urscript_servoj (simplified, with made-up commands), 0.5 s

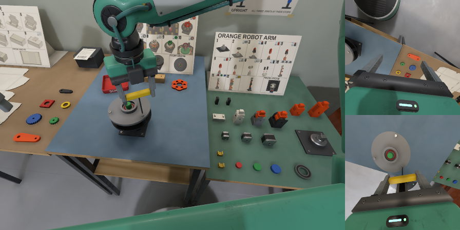R joints 127 11 -109 105 -57 72 67, 460 44 193, 1 0 -100, 27 -96 0, 71. L joints 108 77 -79 121 108 -112 47, 420 400 236, 0 0 -100, 0 100 0, 110. Torso joints 506. Base. Camera 130 -8 492, 63 -9 -77, -14 -99 0
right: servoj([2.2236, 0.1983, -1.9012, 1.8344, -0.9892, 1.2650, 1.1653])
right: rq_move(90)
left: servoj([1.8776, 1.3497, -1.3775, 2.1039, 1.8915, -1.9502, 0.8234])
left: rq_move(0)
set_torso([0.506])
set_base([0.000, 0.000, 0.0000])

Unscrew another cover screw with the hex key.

right: servoj([2.4149, 0.1145, -2.0961, 1.8426, -0.7888, 1.0990, 2.1713])
right: rq_move(113)
left: servoj([1.8783, 1.3489, -1.3771, 2.1029, 1.8922, -1.9510, 0.8234])
set_base([0.000, 0.000, 0.0004])
